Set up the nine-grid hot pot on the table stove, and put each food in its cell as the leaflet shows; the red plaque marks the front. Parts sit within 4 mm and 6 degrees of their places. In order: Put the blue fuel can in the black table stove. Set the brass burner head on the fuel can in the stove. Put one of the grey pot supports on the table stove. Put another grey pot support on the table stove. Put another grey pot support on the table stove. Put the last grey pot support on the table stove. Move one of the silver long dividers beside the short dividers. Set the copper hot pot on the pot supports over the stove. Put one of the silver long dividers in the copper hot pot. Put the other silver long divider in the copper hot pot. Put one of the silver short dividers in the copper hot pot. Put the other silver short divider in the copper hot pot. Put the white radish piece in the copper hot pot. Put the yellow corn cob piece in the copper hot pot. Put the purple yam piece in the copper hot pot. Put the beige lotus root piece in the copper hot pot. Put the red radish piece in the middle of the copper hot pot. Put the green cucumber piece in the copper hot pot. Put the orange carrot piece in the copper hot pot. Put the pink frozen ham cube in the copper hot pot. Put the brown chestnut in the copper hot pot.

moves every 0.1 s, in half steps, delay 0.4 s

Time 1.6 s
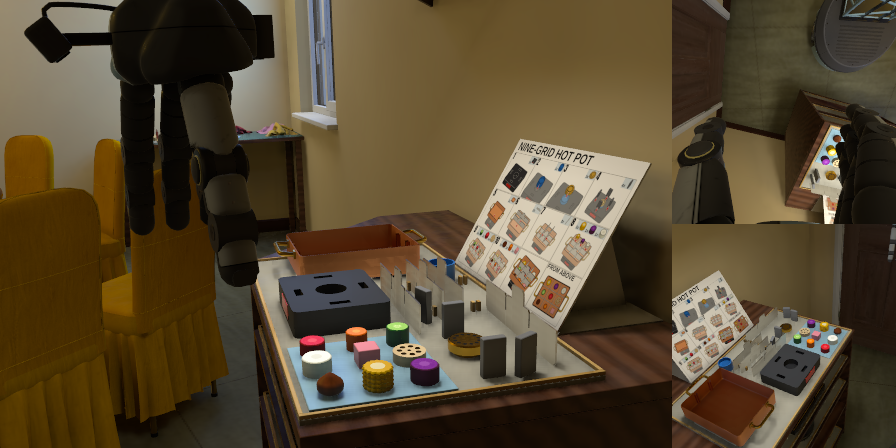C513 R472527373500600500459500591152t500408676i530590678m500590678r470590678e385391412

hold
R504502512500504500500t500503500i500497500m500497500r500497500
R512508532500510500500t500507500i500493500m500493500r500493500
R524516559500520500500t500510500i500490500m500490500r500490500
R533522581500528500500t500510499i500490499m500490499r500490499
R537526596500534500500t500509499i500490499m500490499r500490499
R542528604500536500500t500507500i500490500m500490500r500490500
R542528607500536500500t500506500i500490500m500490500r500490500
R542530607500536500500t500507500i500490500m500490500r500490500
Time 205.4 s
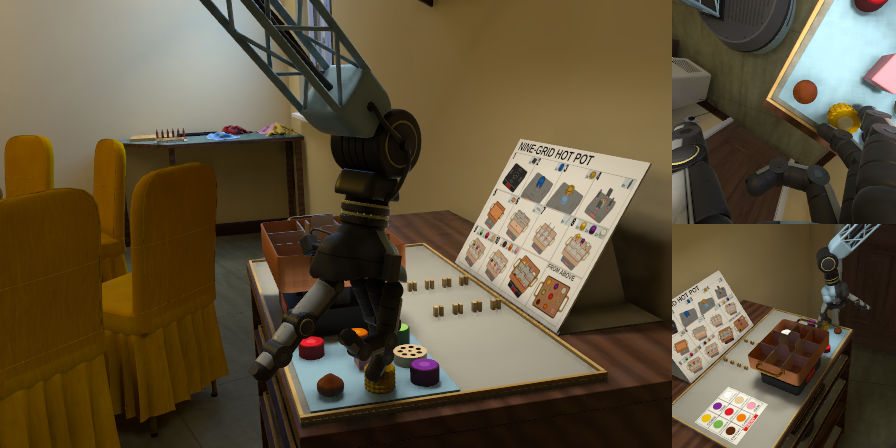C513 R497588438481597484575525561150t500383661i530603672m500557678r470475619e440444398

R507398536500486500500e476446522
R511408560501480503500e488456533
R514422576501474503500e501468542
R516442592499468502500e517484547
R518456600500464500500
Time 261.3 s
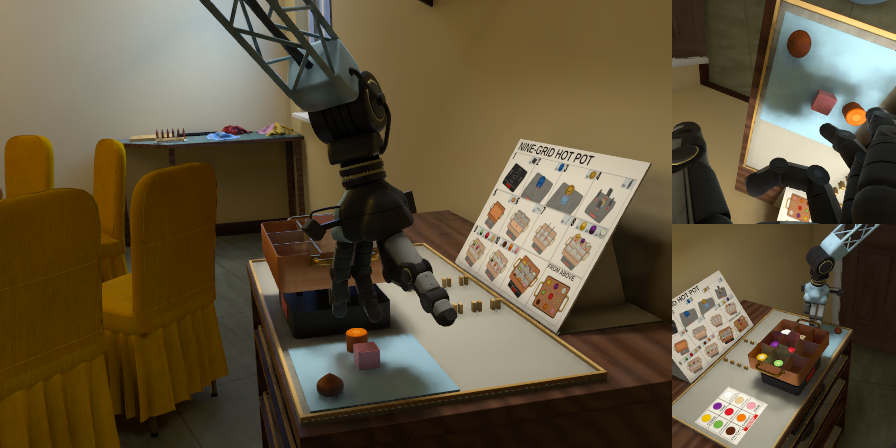C513 R516580461519597487457521588152t500383661i530611668m500561678r470475619e442447397

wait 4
R496522514
R492542526
R497546529e526532515
R502534518
R502522511
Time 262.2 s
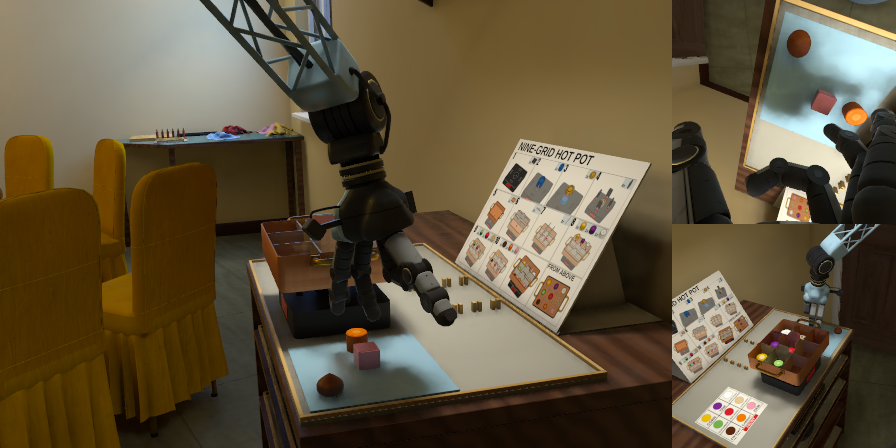C513 R516581462519597487457520588152t500383661i530615665m500566678r470475619e443448398

R504514508
hold
R500502500
hold
hold
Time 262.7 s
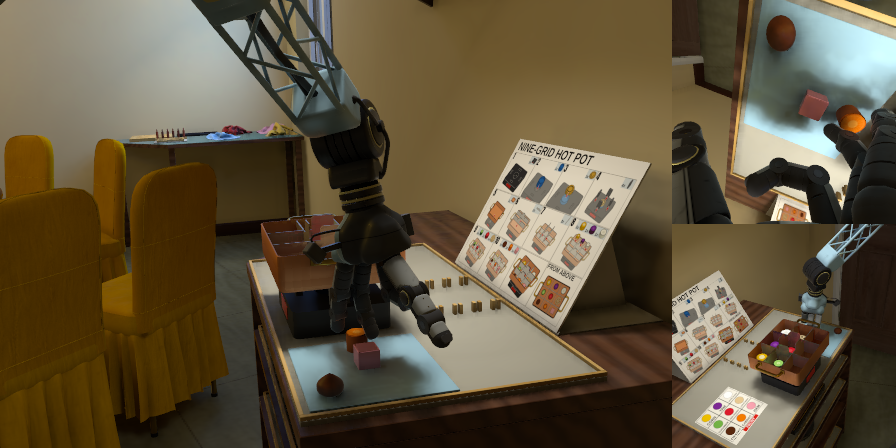C513 R516589467519597487457521588152t500383661i530615665m500566678r470475619e448453401

Ri500494504m500505500
R500500500i500489507
Ri500489507
Ri500488507m500503500
Ri500486508m500506499
Rm500509499
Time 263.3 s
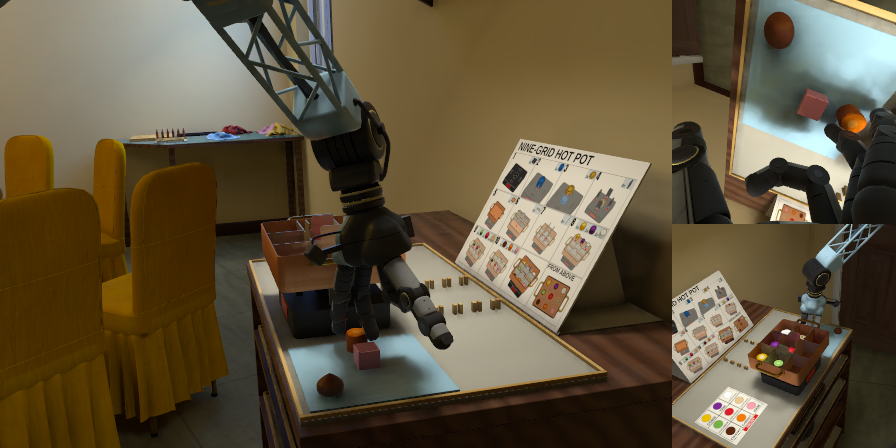C513 R516590467519597487457520588152t500383661i530611668m500569678r470475619e448454401

Rm500514497
hold
Rm500515497
hold
hold
R498484492
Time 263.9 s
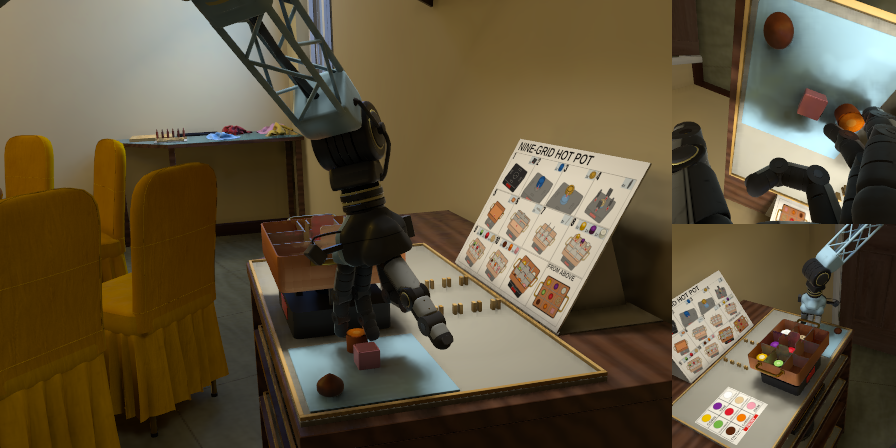C513 R516589467519597487457520588152t500383661i530608670m500567679r470475619e448454401

R496466481
R500444467e466464475
R505430460e458460470
R505418463e455454473
R504406476e457446486
R497400493e459442497
R491398511500504500500e462440506
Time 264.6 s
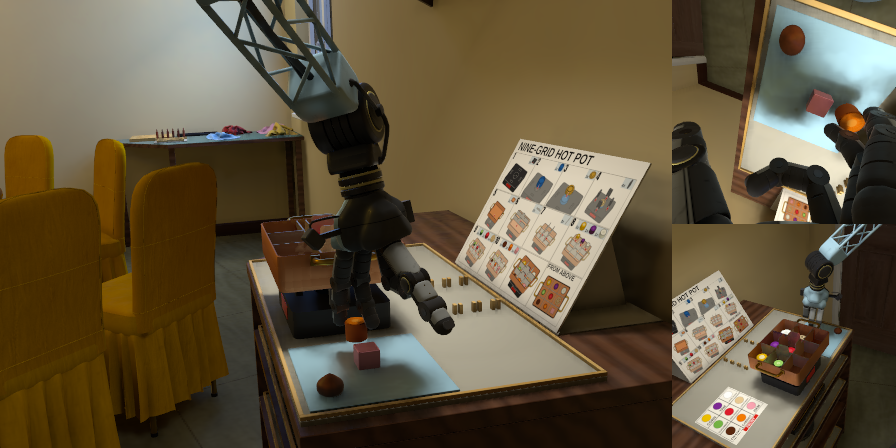C513 R516580461519597487457521588152t500383661i530608670m500567679r470475619e442447397

R479404529500508500500e469440518
R468412546499510502500e474442528
R454432563499514502500e484448540
R445452576499518502500e493452548
R439472582499520502500e501460553
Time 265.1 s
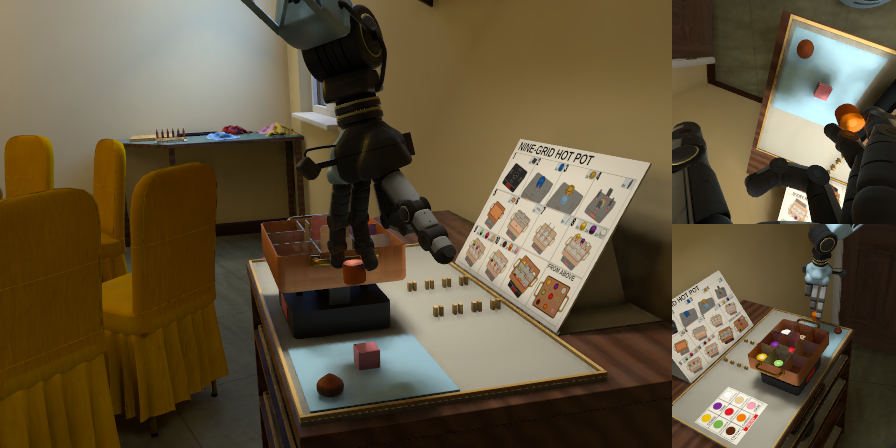C513 R514555461520597487459520589152t500383661i530608670m500567679r470475619e431432396

R436484587501518503500e509468556
R436494587502520501500e513476556
R436498587502520501500e517480559
R436510587501520503500e522488562
R439520582499518502500e527496561
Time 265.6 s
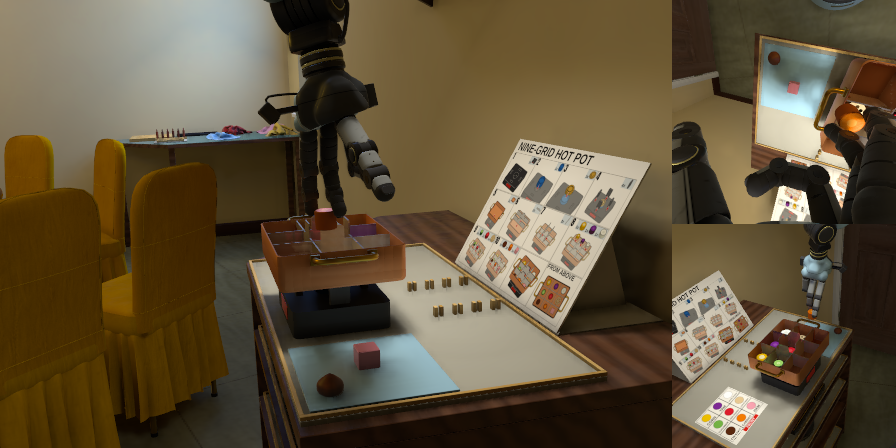C513 R500543479517597484472521594152t500383661i530608670m500567679r470475619e429420409

R451540564500514500500e534510551
R467554543502510501500e538522537
R484554521e533526522
R495542508e523524508
R499522502
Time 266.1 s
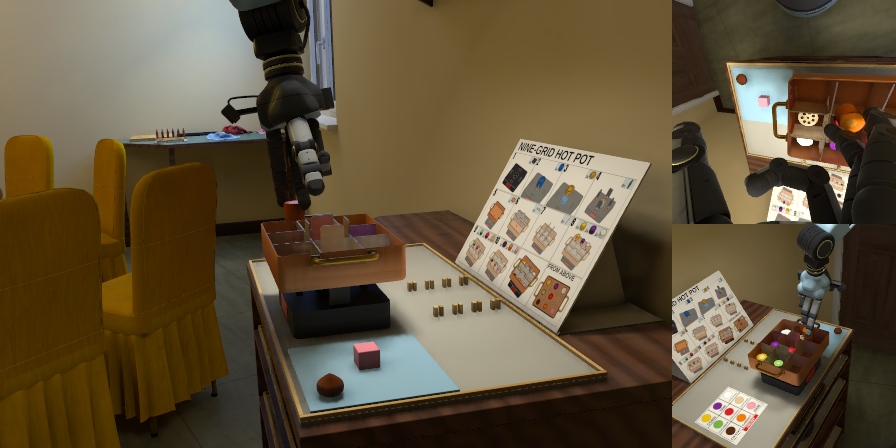C513 R484549501514597481489521597152t500383661i530608670m500567679r470475619e435418424

hold
hold
hold
hold
R503514499500498500500
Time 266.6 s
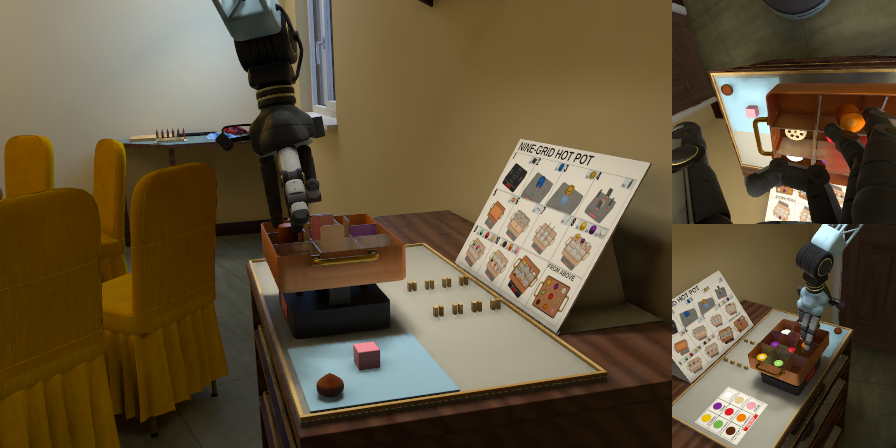C513 R483556503513597481490520597152t500383661i530608670m500567679r470475619e440422427

R504530501500496500500
R503542499500496500500
R502544501e523528505
R499538502e521526504
R499530502e517520504
R500516500
hold
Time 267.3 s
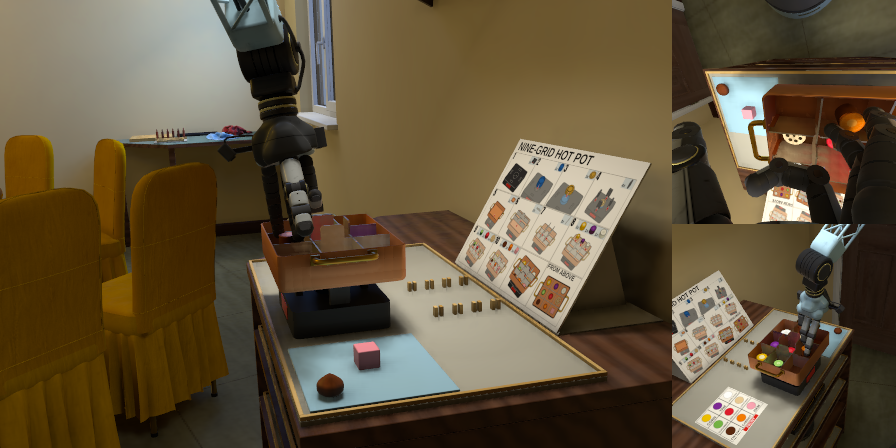C513 R483562503513597481488520597152t500383661i530608670m500567679r470475619e444426429

hold
hold
Ri500504497m500497499
Ri500506496
Ri500508495
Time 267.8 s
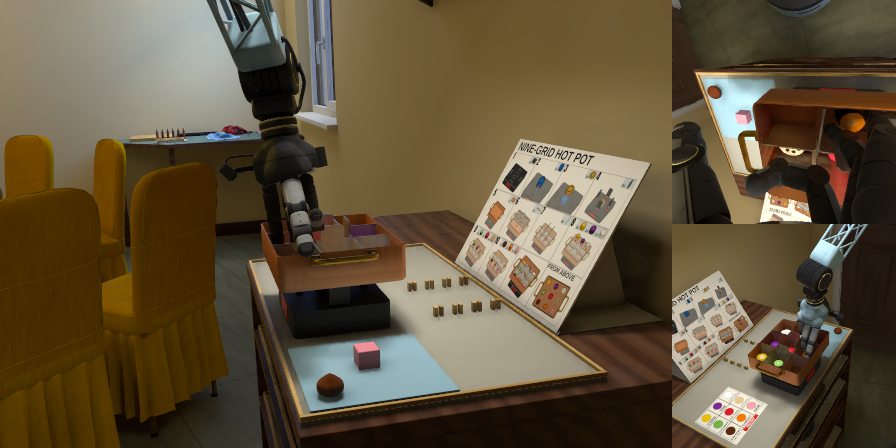C513 R483568503514597482488520597152t500383661i530608670m500567679r470475619e446429429

Ri500503498
Ri500498501
Ri500498501
Ri500498501m500501500
hold
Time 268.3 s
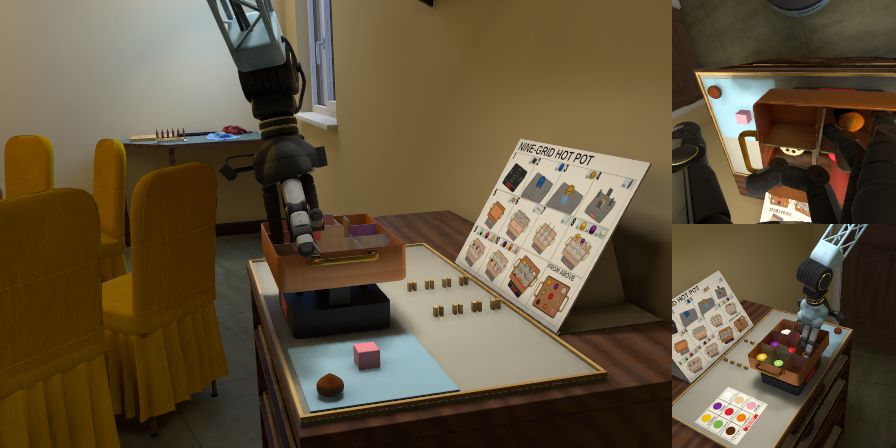C513 R483567503514597482488520597152t500383661i530613666m500564678r470475619e446429429

hold
R500484500
R500468500
R500450500e477472492
R501442496500502500500e472470489
R507436478499508502500e465466480
R514440457498514503500e461468472
R526462428497524505500e468482465
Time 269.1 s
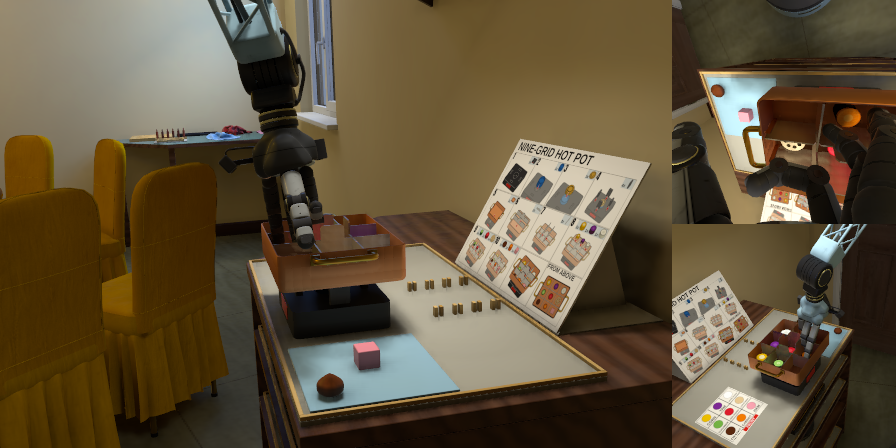C513 R483562503514597482488520597152t500383661i530611667m500564678r470475619e443425428

R533490409496530507500e480498461
R536506397496534507500e488510456
R536508397496534507500e491514456
R535508396496534507500e491514458
R536508397497534508500e492516461
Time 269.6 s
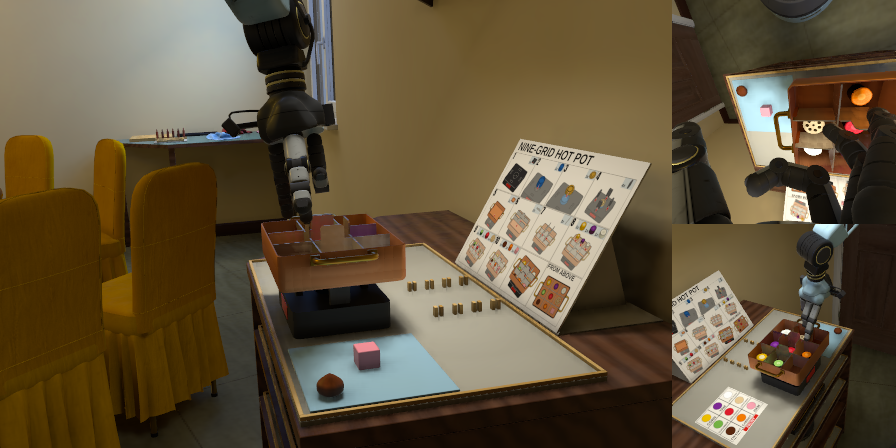C513 R489551487506597478505522597152t500383661i530611667m500565678r470475619e435420420

R536514397497534508500e496522462
R533522402498532506500e503528463
R526550424498526503500e516538472
R517576449498518503500e529550481
R508596477e539558492
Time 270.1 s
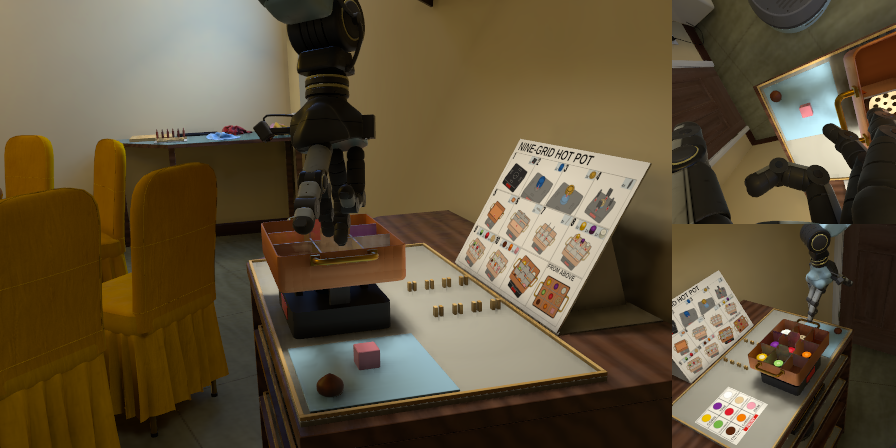C513 R497553463494597476530525592152t500383661i530611667m500565678r470475619e433424409

R503594492e537554498
R499576502e531544501
R498552503
R499526502
hold
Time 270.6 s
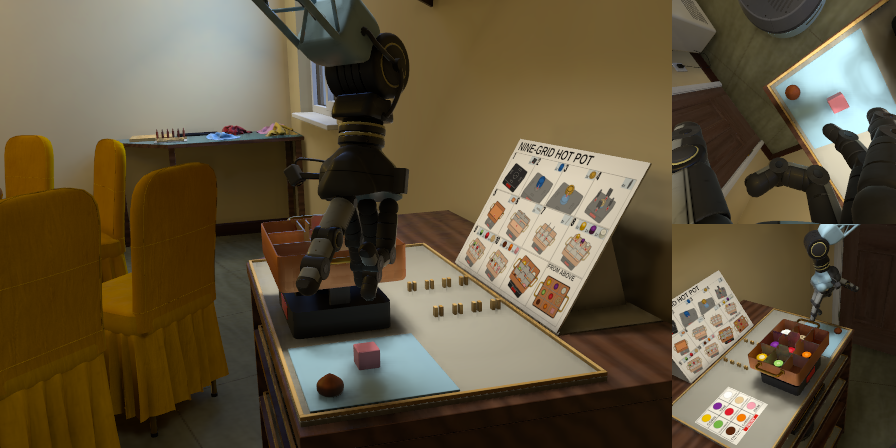C513 R501572451487596476542527587152t500383661i530611667m500565678r470475619e440437405

hold
hold
R500500500
hold
hold
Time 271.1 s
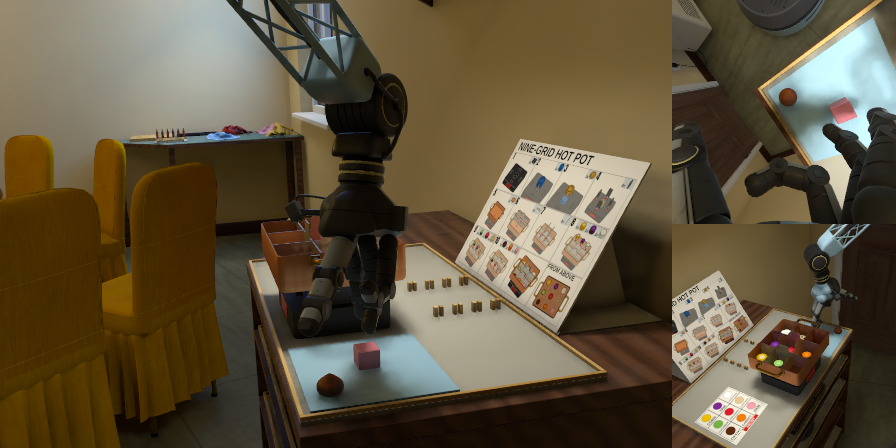C513 R501579451488596476542527587152t500383661i530611667m500565678r470475619e443441405

R500522500
R500544500
R500548500e517530499
R501534498e512524496
R498522499
R500514500
hold
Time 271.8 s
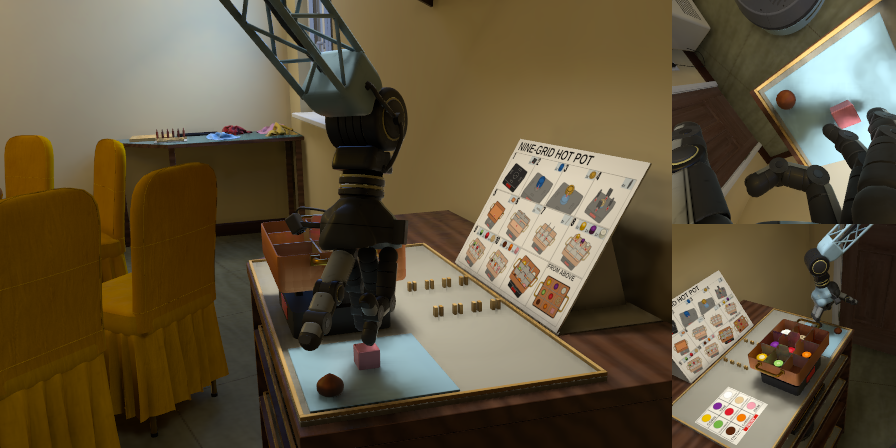C513 R501586451488596476542527587152t500383661i530611667m500565678r470475619e446445405

R500502500
hold
hold
Ri500493504m500504500
Ri500486508
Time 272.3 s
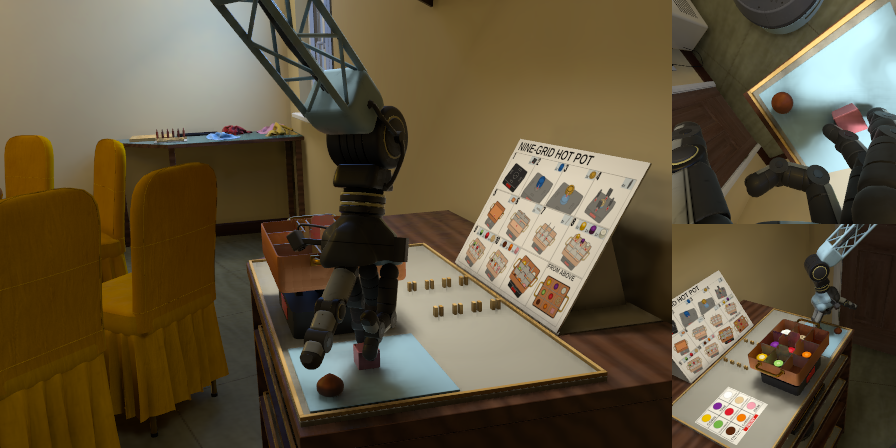C513 R501589451488596476542527587152t500383661i530611667m500565678r470475619e447447405

hold
Ri500486507m500505500
Ri500486507m500509499
Ri500486507m500512498
Ri500486507m500515497
hold
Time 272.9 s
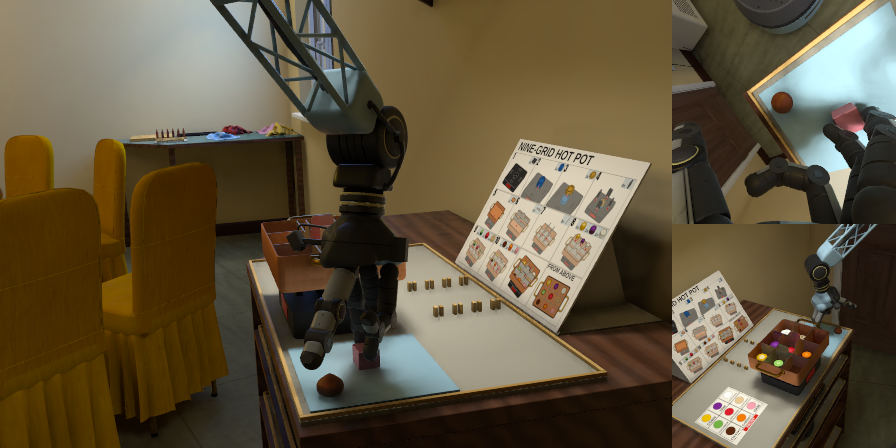C513 R501589451488596476542527587152t500383661i530605671m500564678r470475619e447447405

hold
R500480500
R500456500
R500424500e471454497
R497402501e462444496
R495390508500502500500e457436500
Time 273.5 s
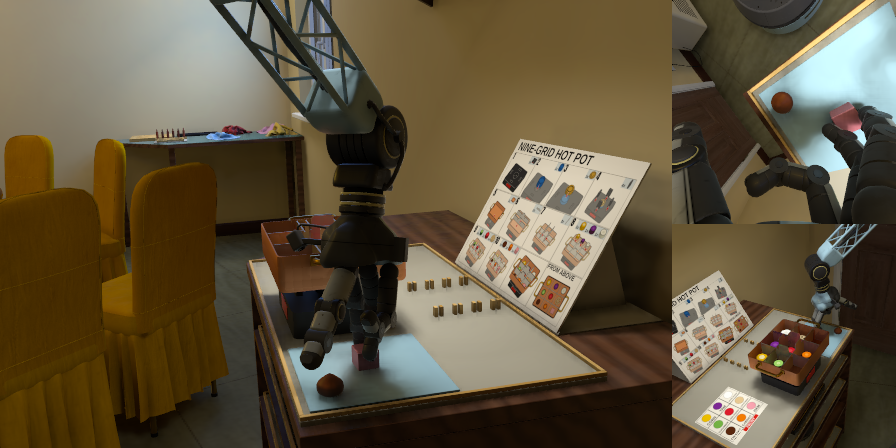C513 R501589451488596476542526587152t500383661i530603672m500564678r470475619e446446405

R485390519e457432508
R474398536e460436517
R462410551e465440525
R448430569e474448533
R438450579499502502500e483456537
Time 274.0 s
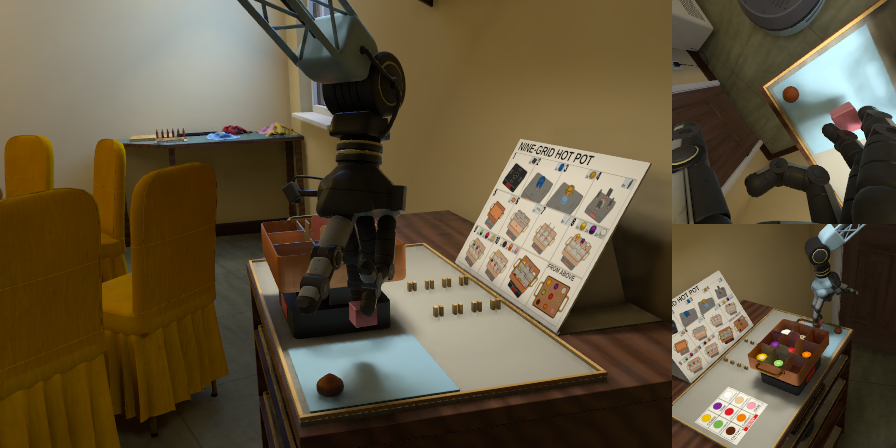C513 R499564453489596476542526587152t500383661i530603672m500564678r470475619e437431405

R433472588e494468542
R434488590501502503500e503478543
R439510582502502501500e512492539
R450528565502502501500e522506531
R470540538
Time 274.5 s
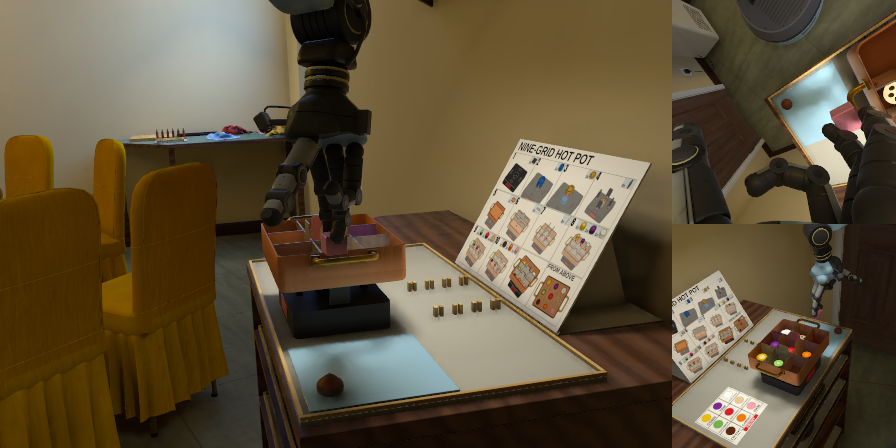C513 R486547470489596476543527586152t500383661i530603672m500564678r470475619e430418414

R490540515
R499526502
hold
hold
hold
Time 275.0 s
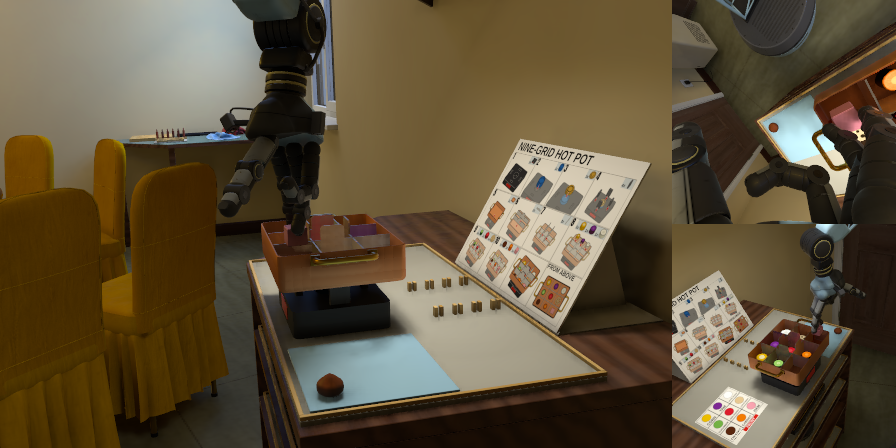C513 R476553484488596476544527586152t500383661i530603672m500564678r470475619e435419421

hold
R503514502
R505530503500498500500
R506544502e525530502
R502546501e524530499
R498540499
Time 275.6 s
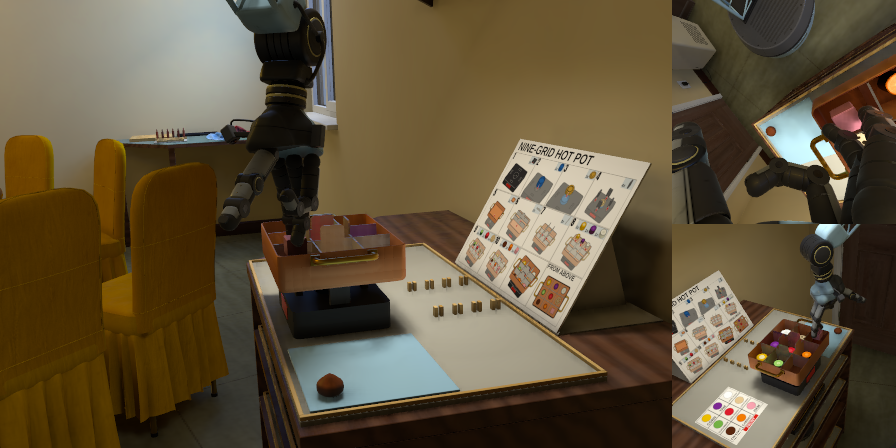C513 R476556484488596476544527586152t500383661i530603672m500564678r470475619e436420421

R498530499
R499516502
hold
R500500500
hold
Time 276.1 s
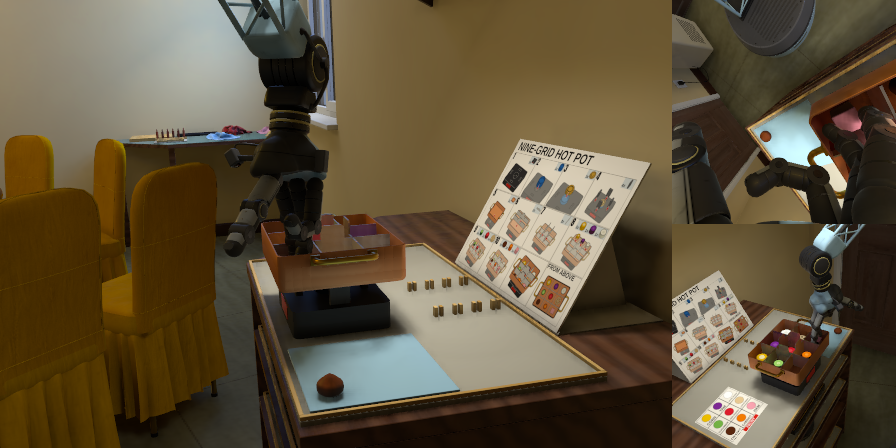C513 R476566484488596476543527586152t500383661i530603672m500564678r470475619e442426422

Ri500505497m500495500
Ri500508495m500493499
Ri500510494m500492499
Ri500504497m500497500
Ri500498501m500501501
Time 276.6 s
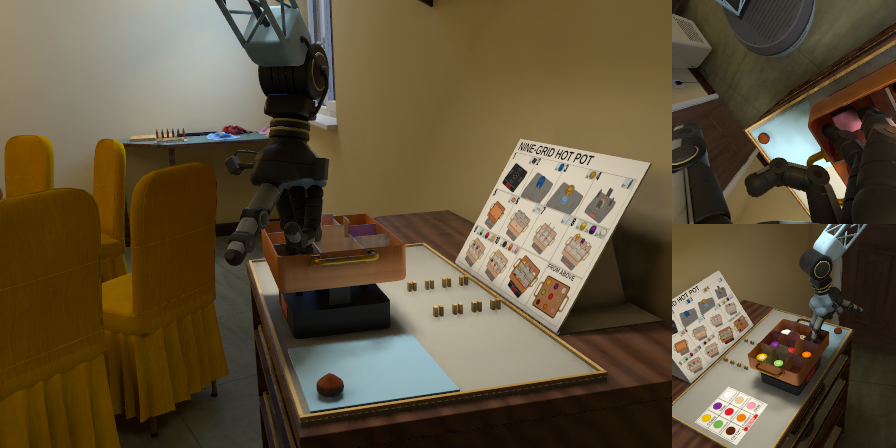C513 R476567484488596476543527586152t500383661i530604672m500563678r470475619e442427422

Ri500494503m500503501
Ri500496502m500504501
Ri500499501m500501500
hold
hold
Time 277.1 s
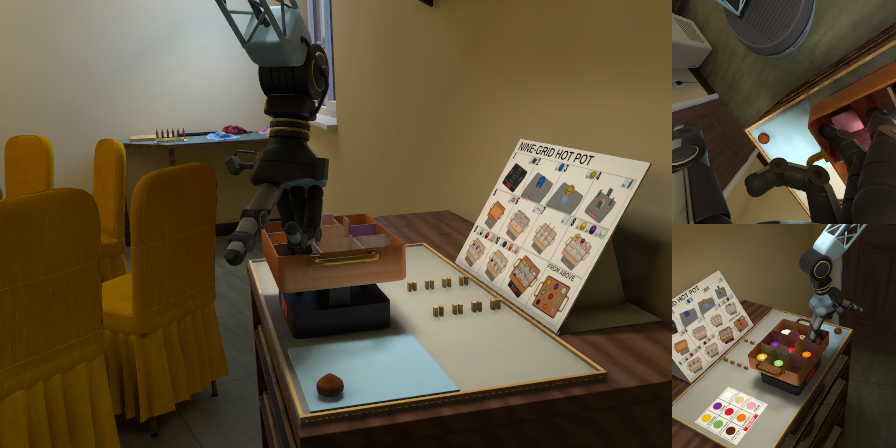C513 R476567484488596476543527586152t500383661i530608669m500560678r470475619e442427422

R500484500
R500466500
R500446500e474472492
R501438496500502500500e469468489
R499442476500516500500e459464478
R496454452500534500500e452466468
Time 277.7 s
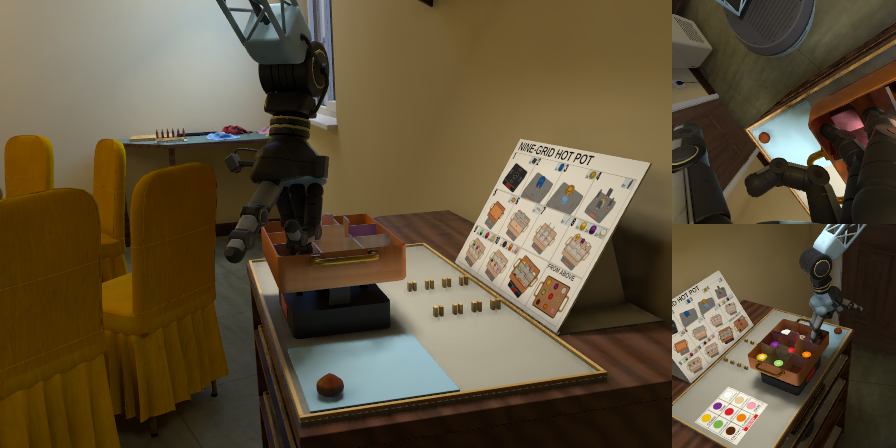C513 R476564484488596476543527586152t500383661i530607670m500561678r470475619e440425422

R494476429502548501500e451474458
R494496417503556499500e456482454
R494512415501558498500e461490453
R494520415501558498500e465494455
R493530416501558498500e471500457
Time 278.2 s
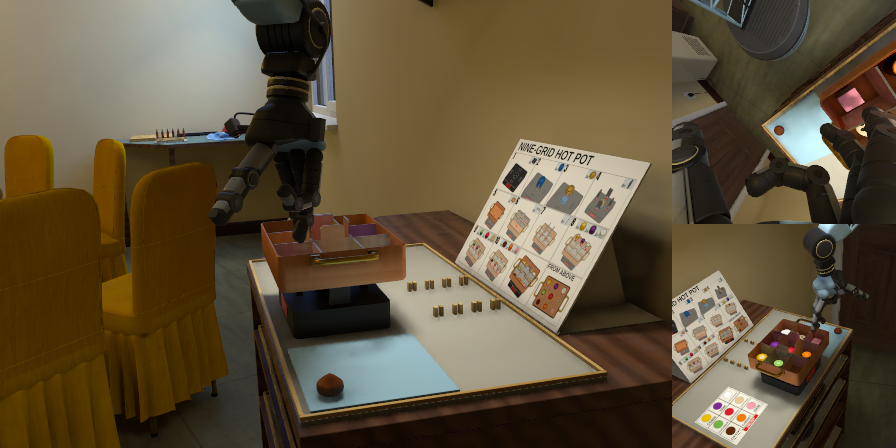C513 R475551473483597481563526573152t500383661i530607670m500561678r470475619e430416416

R493542416501558498500e478508457
R493564424501552498500e493522460
R494580436501544498500e508536462
R495592456500530500500e526546472
R496592473498518499500e535550483
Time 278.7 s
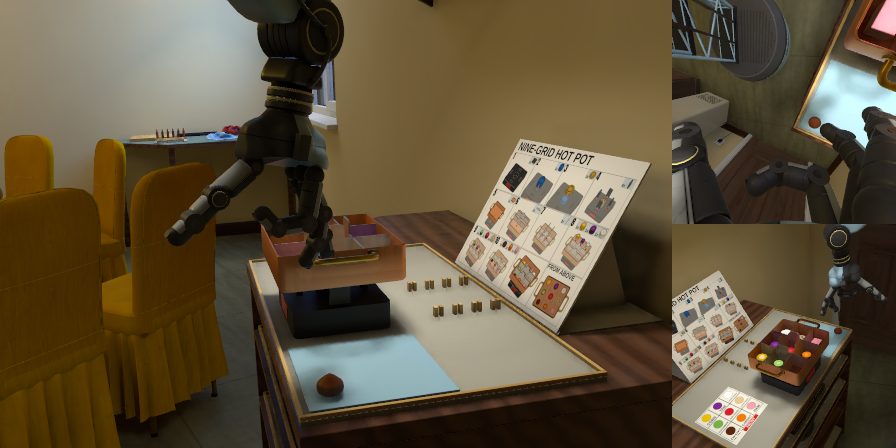C513 R474558454478597491590524536152t500383661i530607670m500561678r470475619e421415404

R498576489498508499500
R499554497
R500526500
R500510500
hold
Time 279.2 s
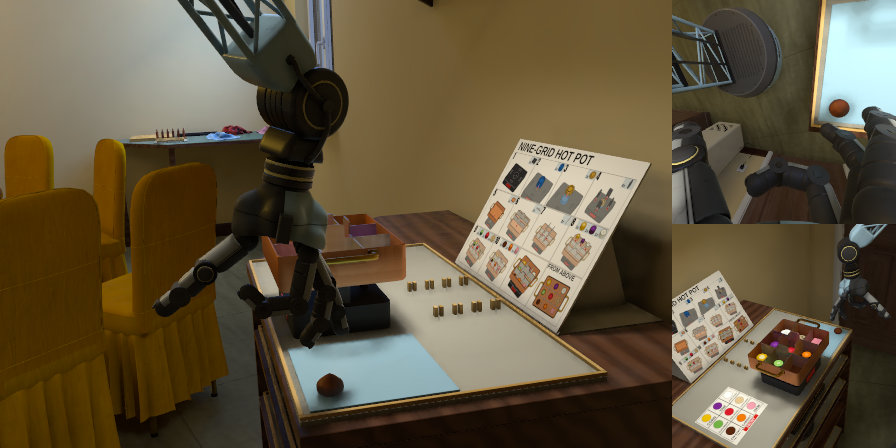C513 R473580444477597497596524513152t500383661i530607670m500561678r470475619e427427398

hold
Ri500508495m500502500
hold
hold
hold
Ri500501499
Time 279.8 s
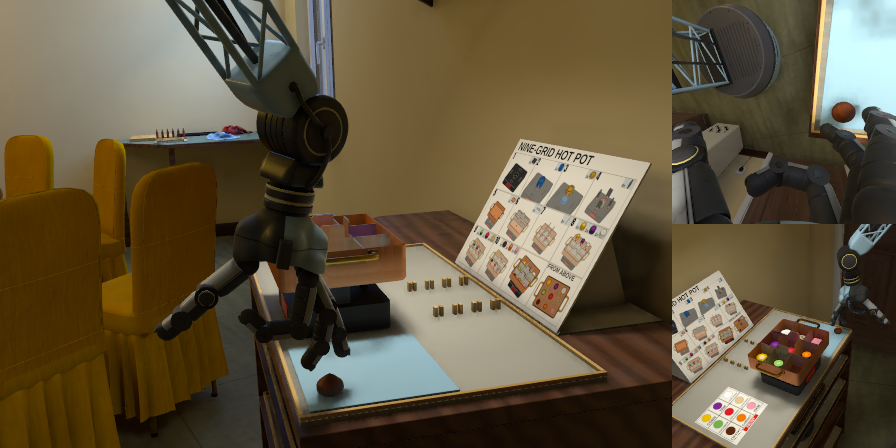C513 R473583444477597497596523513152t500383661i530607670m500561678r470475619e429429398

hold
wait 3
R497522501
R497542501500502500500
R498546499e520530494
R501532498e514524493
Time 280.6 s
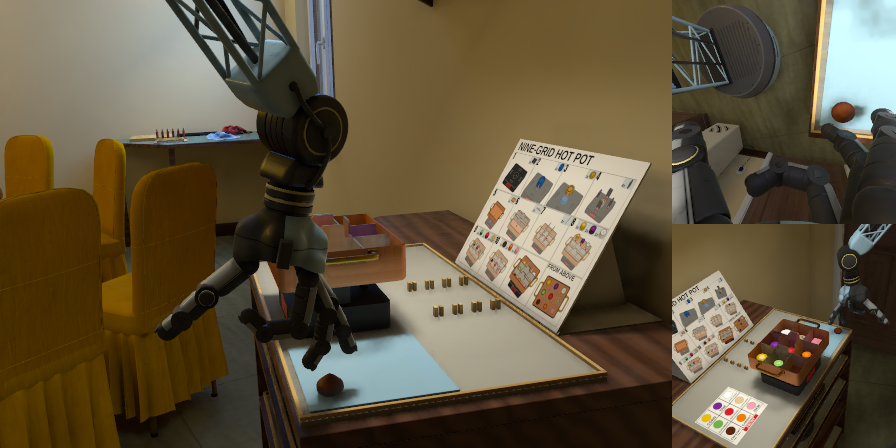C513 R473583444477597497596523513152t500383661i530615665m500563678r470475619e429429398

R498522499
R499516502
hold
hold
hold
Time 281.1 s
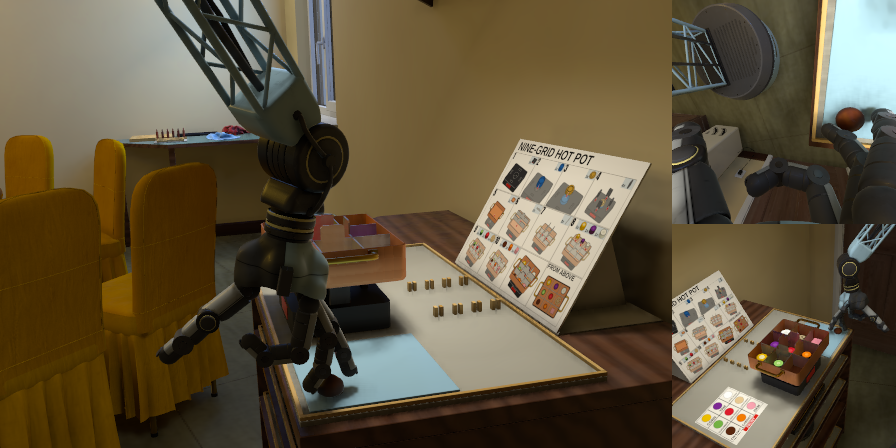C513 R472592443477597497597523512152t500383661i530615665m500563678r470475619e434435397

R500500500
Ri500493505m500504500
Ri500487508
Ri500486508
Ri500487507
Ri500486507m500506499
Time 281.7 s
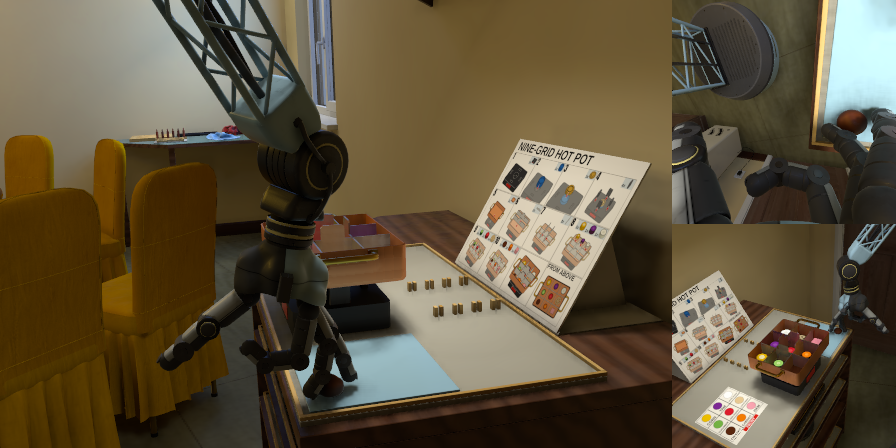C513 R472593443477597497597523512152t500383661i530614666m500563678r470475619e434435398

Ri500486507m500510498
R500500500500500500500i500486507m500512498
Ri500486507m500514498
Rm500515498
hold
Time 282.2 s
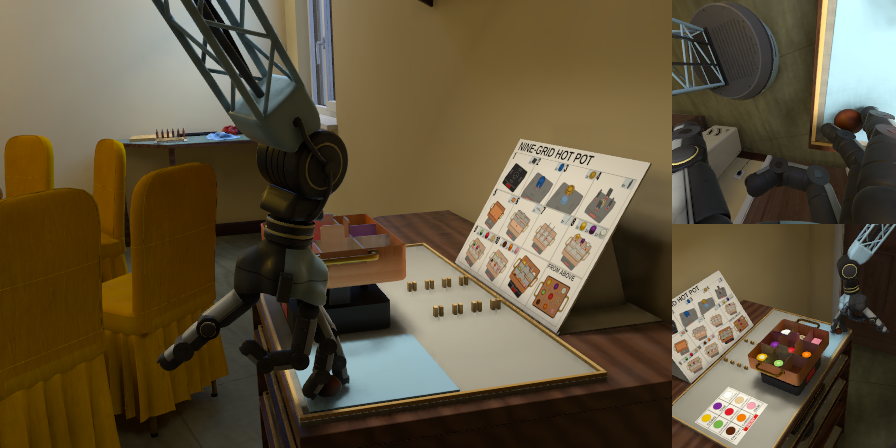C513 R472593444478597497597523512152t500383661i530604671m500561679r470475619e434435398

hold
R500492500
R500484500
R500480500
R500480500
hold
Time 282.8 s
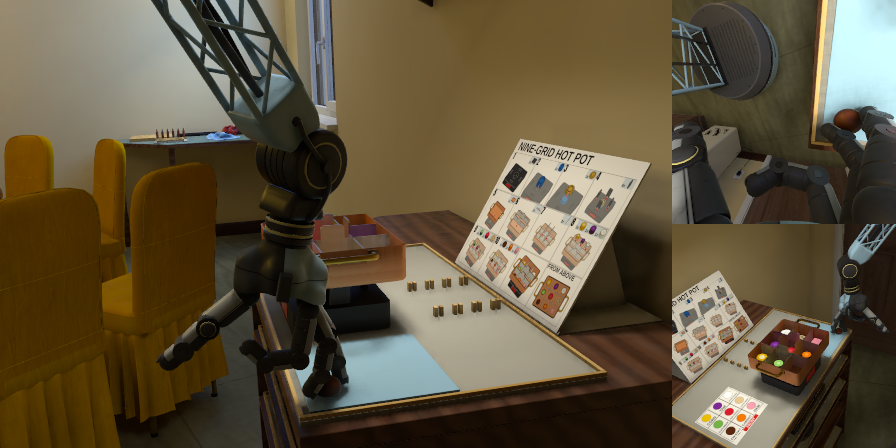C513 R473591443478597497597522512152t500383661i530604672m500562679r470475619e434434398

Ri500492504m500498500
Rm500493500
Rm500491500
R498500499i500508496m500489500
Ri500514493m500495500
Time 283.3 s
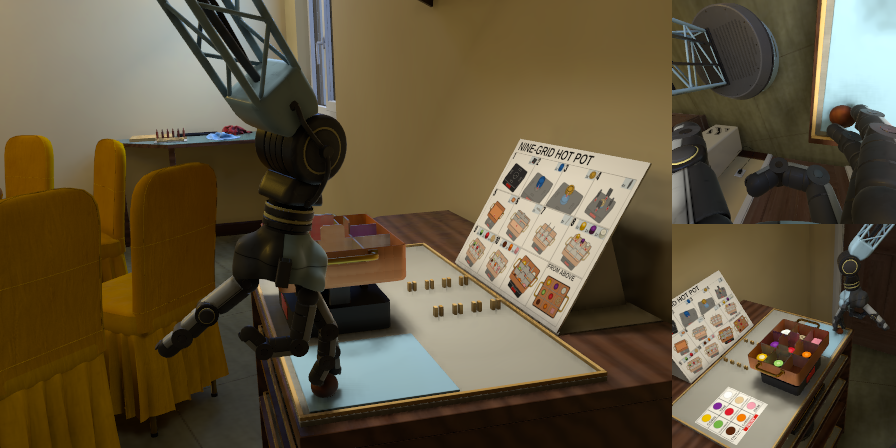C513 R473588444478597497597522512152t500383661i530595676m500570678r470475619e432432398

Ri500514493m500501500
Ri500514492
Ri500511492m500503500
hold
Ri500504497
